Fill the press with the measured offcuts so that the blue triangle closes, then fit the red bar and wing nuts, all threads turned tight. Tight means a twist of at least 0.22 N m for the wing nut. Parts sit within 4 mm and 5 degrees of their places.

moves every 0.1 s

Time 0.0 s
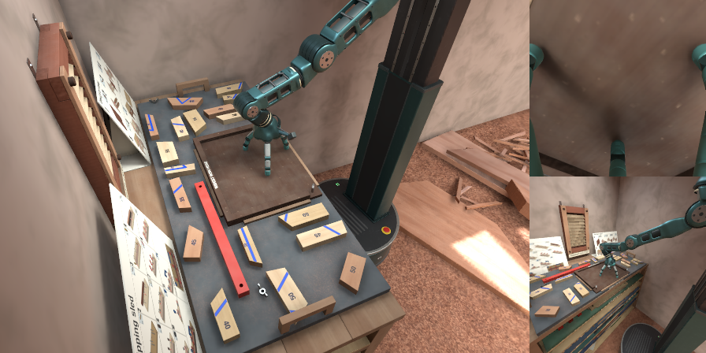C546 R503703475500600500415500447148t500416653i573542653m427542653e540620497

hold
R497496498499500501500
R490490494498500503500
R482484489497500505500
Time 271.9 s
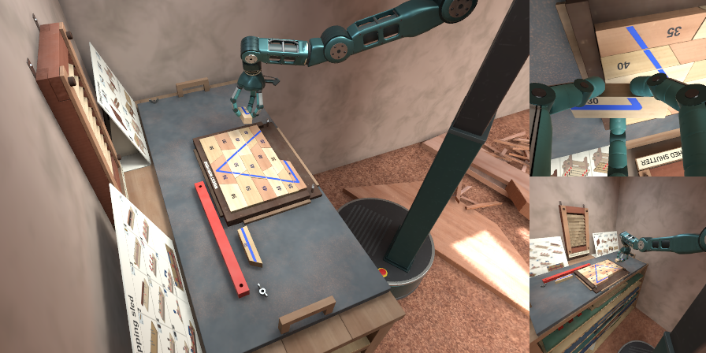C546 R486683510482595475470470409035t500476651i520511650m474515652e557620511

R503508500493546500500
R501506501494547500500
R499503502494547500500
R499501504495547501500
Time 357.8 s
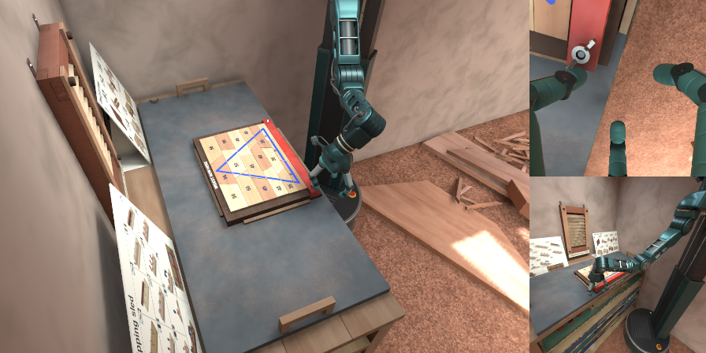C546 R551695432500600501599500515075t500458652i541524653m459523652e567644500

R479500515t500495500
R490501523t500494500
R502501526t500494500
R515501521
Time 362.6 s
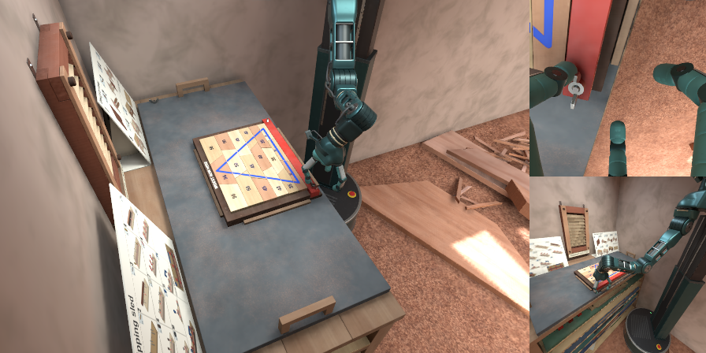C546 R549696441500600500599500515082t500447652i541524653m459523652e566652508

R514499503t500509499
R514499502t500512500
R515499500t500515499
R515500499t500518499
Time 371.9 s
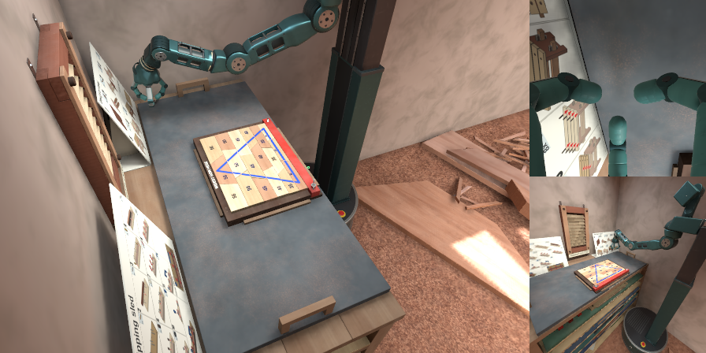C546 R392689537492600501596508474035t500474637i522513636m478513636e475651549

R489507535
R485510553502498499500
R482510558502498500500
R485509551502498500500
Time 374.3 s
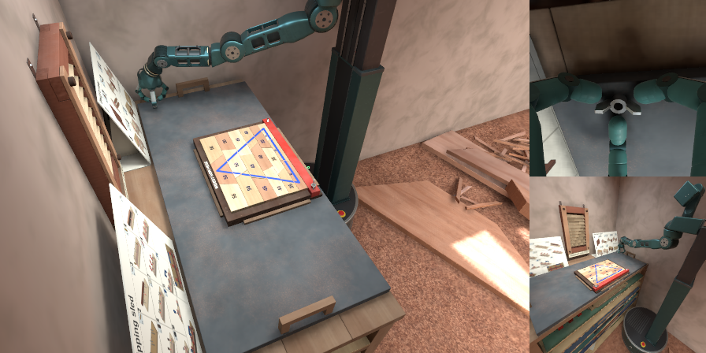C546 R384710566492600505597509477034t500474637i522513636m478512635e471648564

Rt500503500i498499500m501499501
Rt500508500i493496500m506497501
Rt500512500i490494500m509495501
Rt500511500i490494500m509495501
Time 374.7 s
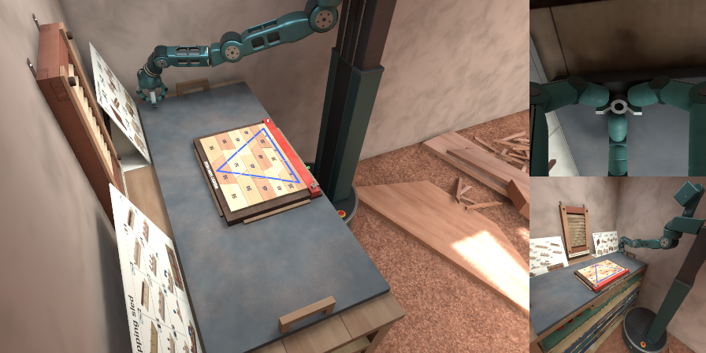C546 R384710565492600505597509477018t500484637i515509636m485509636e471647564

Rt500499499i499500499m500500501
Rt500499498i498499498m502499499
Rt500499498i498499497m502499498
Rt500502499i496498498m503498499
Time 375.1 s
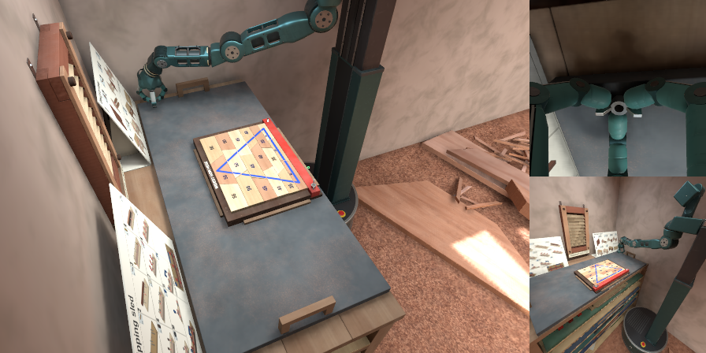C546 R384710566492600505597509477016t500484635i514508635m486508635e471647564

hold
hold
hold
R501485501
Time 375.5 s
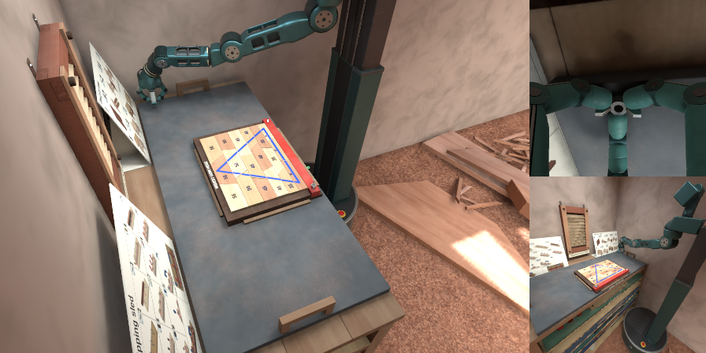C546 R384710565492600505597509477014t500485635i513507635m486508635e471647564

R501468501
R499461500m503498498
R500467500i498499499
R501480499
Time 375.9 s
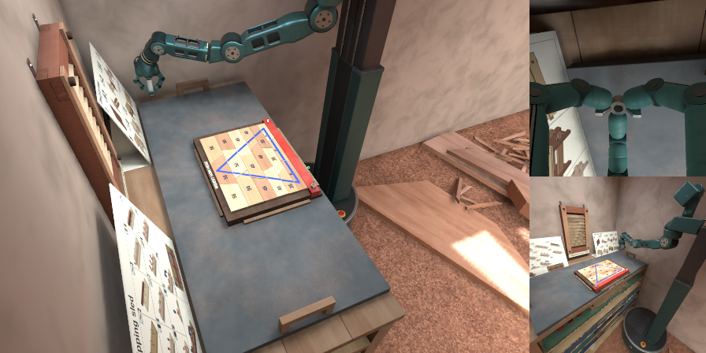C546 R384696566492600505597509477014t500485635i513507635m486508635e471648564

hold
R500500500
hold
hold
hold
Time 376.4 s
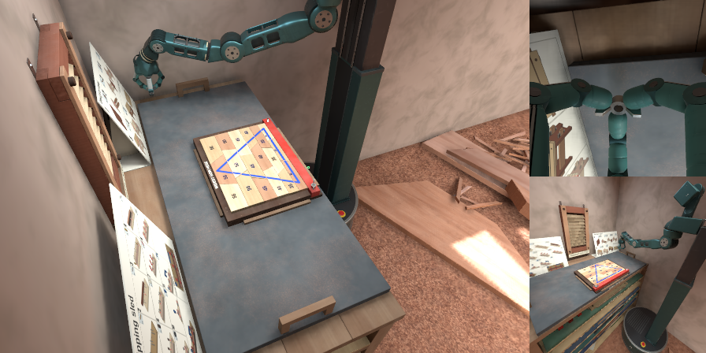C546 R384696566492600505597509477014t500485635i513507635m486508635e471648564

R500498500
R500493500e500492500
R500486500e500484500
R500479500e500478500
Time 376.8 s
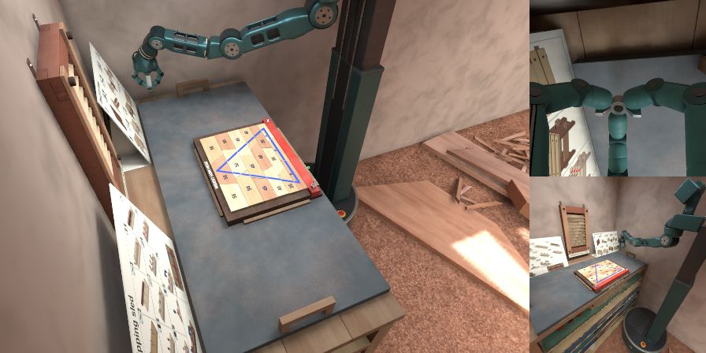C546 R384691566492600505597509477014t500485635i513507635m486508635e471644564

R501475500e500477500
R500470500e499475500
R500473500e499476500
R500478500e500478500
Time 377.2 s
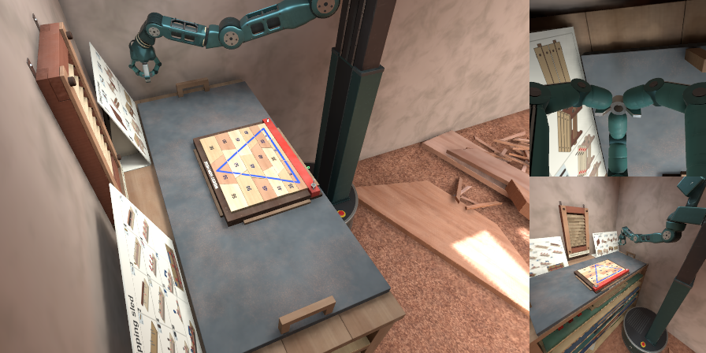C546 R384680566492600505597509477014t500485635i513507635m486508635e471634564

R500479500e500478500
R500478500e500477500
R500477500e500477500
R500478500e500478500
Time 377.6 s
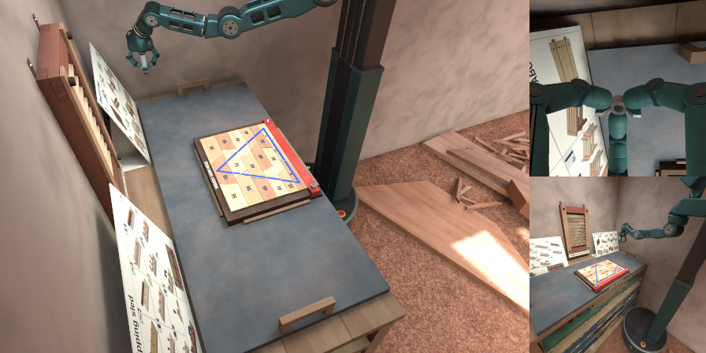C546 R384672566492600505597509477014t500485635i513507635m486508635e471625564

R500479500e500479500
R500483500e500480500
R500489500e501484500
Rm504498497
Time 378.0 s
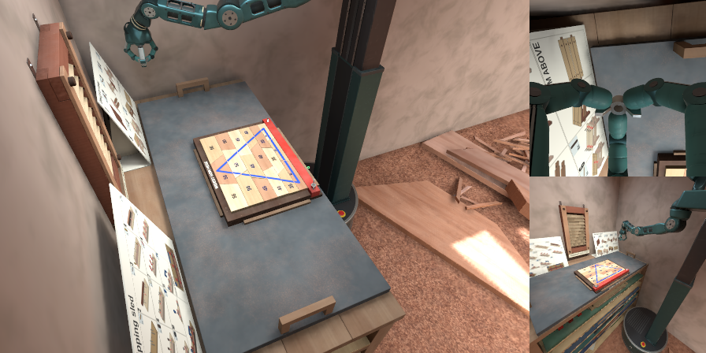C546 R384664566492600505597509477014t500485635i513507635m486508635e471617564

Ri498500499
Ri498500499
Ri498500499m503498498
Ri497499499
R504501495i497499499
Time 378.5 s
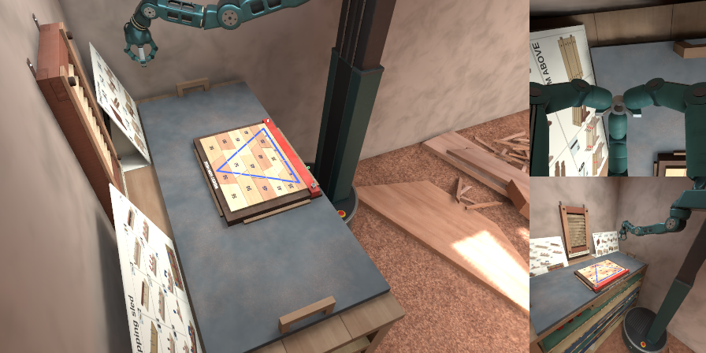C546 R384665566492600505597509477014t500485635i513508635m486508635e471616564

R511506483500499499500i497499499
R521513469500499498500i497500499
R530517457500498497500i497500499
R538520453500498497500i497500499
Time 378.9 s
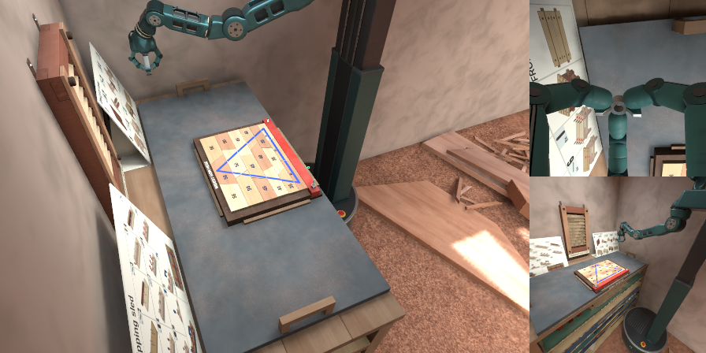C546 R390668557494600505597507478014t500485635i513507635m486508635e476626558

R545521455500499497500i497500498
R551521461i497500498
R554519467i497500498
R556518470500501499500i497500499
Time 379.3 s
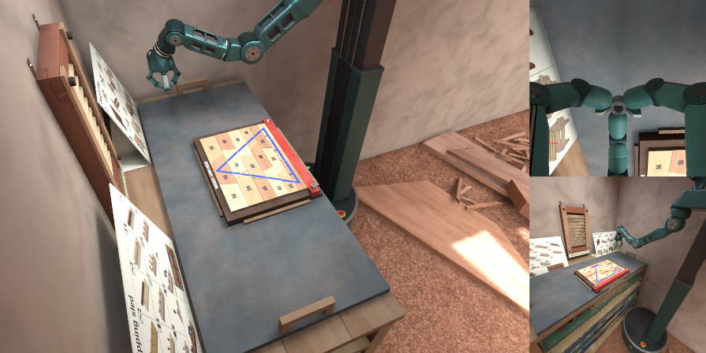C546 R412678537496600504598505480014t500485635i513507635m486508635e490644550

R558517473i497500499
R560516475500499499500i497500499
R561515477i497500499
R563513480499497500500i497500499
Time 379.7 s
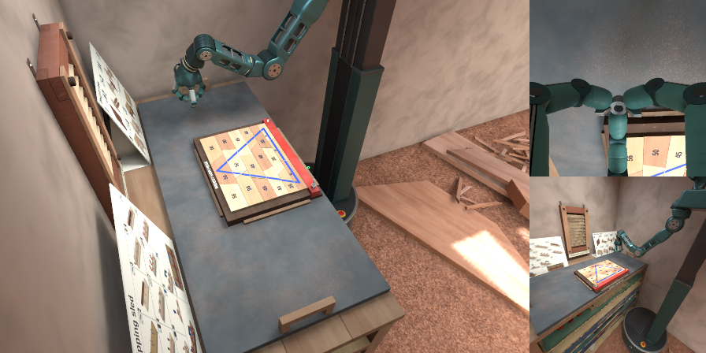C546 R436685526496600504598504480014t500485635i513507635m486508635e508658547

R564512483499496500500i497500499
R565511485499496500500i497500499
R564510488499495500500i497500499
R565509492499494500500i497500498
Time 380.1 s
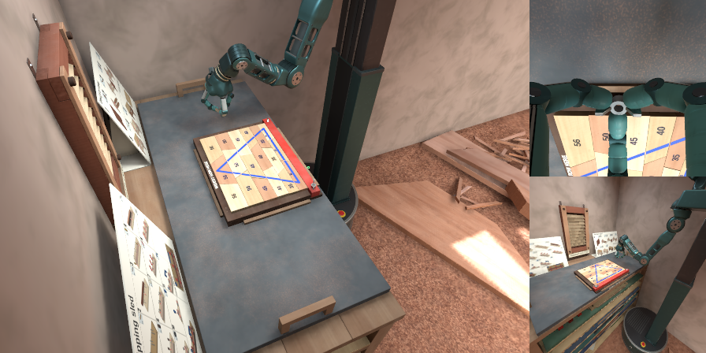C546 R463689518495600502599506486014t500485635i513507636m486508635e527668550

R566507497499493500500i497500498
R566505502498492500500i497500498
R564504508499492500500t500500501i497500499
R556503511499492500500i497500499
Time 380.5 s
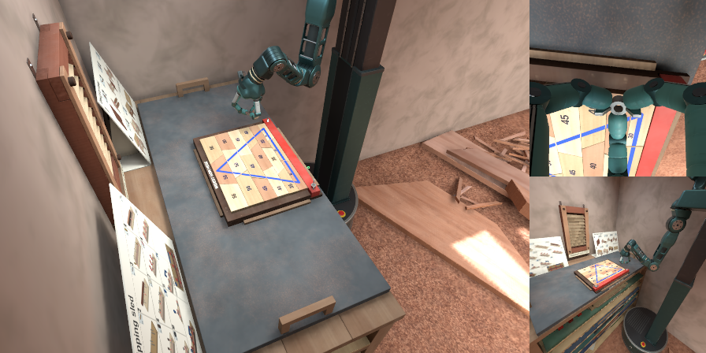C546 R491692518493600500600507497014t500485635i513507635m486508635e545673562

R542503510499494500500i497500499
R526502507500496499500i497500499
R511501503t500501499i497500499
R503501500500499499500i497500499
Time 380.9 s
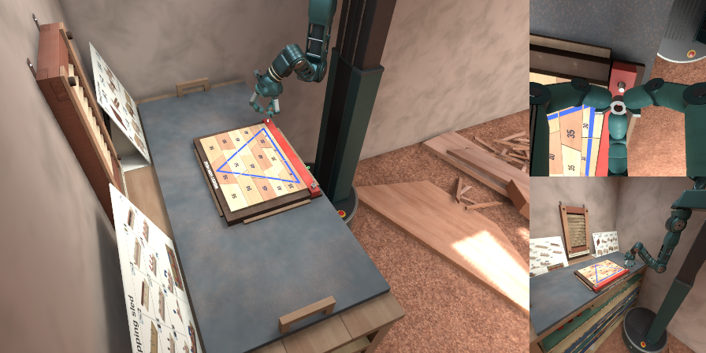C546 R504692522493600499600507503014t500485636i513507635m486508635e552674570

Ri497500499
Ri497500499
R500501500i497500499
R500506500500501500500i497500498
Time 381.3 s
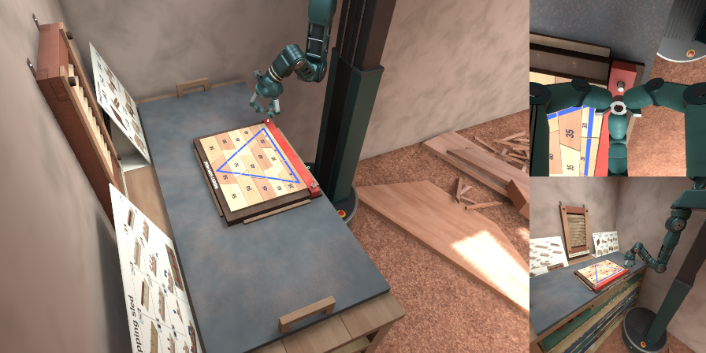C546 R504693521493600499600507503014t500485635i513507636m486508635e552674570

R500510499500502500500i497500498
R500511499i497500498
R500510500i497500499
R501508500i497500499
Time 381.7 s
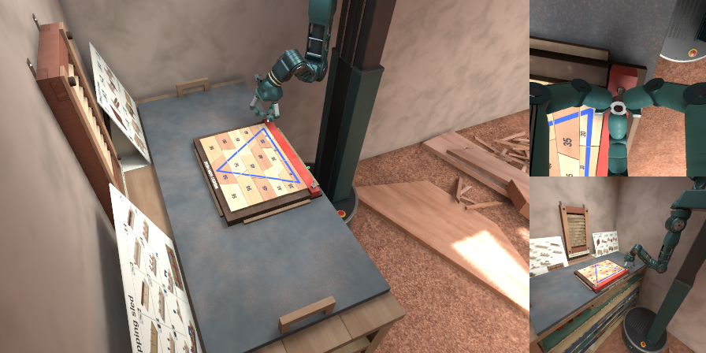C546 R504697521493600499600507502014t500485635i513507635m486508635e553673572

R500505500i497500499
R500504500i497500499
R500505500i497500499
R500505500i497500499
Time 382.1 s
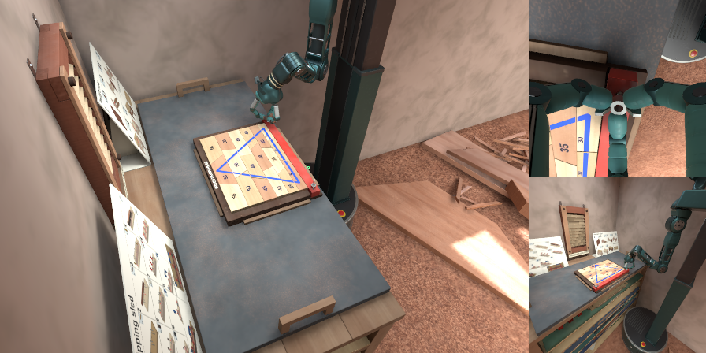C546 R504699521493600499600507501014t500485635i513507635m486508635e553673574

R500504500i497500499
Ri497500499
R500501500i497500498
Ri497500498
Ri497500498
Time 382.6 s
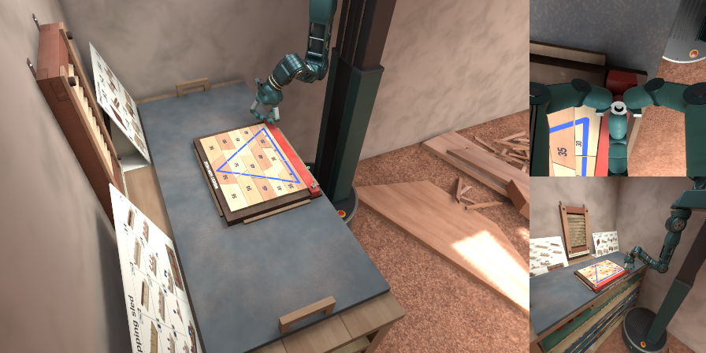C546 R504700521493600499600507502015t500485635i514508636m486508635e554673574

Ri497500498
Ri497500498
Ri498500499m502499499
Ri499500500m501500500
Rt500499500i501500500m499500500
Rt500498500i501501500m499501500
Rt500497500i502501500m498501500
Rt500497500i503502500m497501500
Rt500493500i507504500m494503500
Rt500494501m495503501
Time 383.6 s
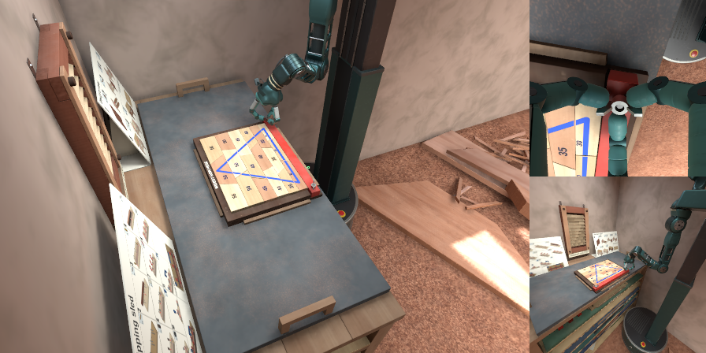C546 R504700521493600499600507502020t500482635i516509636m484509635e554673574

Rt500495501i504502501
hold
R500499500
R500495500
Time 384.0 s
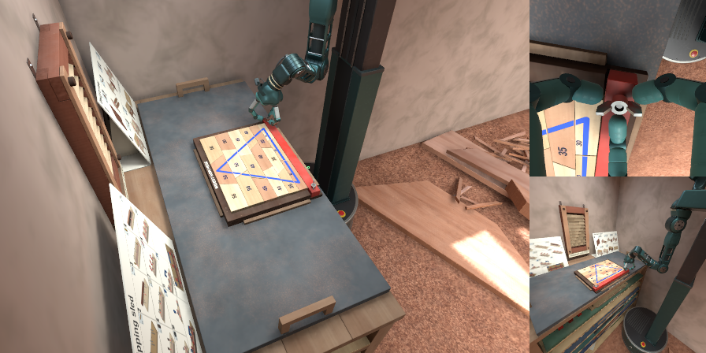C546 R504700521493600499600507501032t500476636i521512636m479512636e554673574

R500491500t500496500i503502500m496502500
R500487500t500491502i508505502m492505502
R498484497500499499500t500488507i513507509m487507509
R494480492501497498500t500485515i515509516m486508515
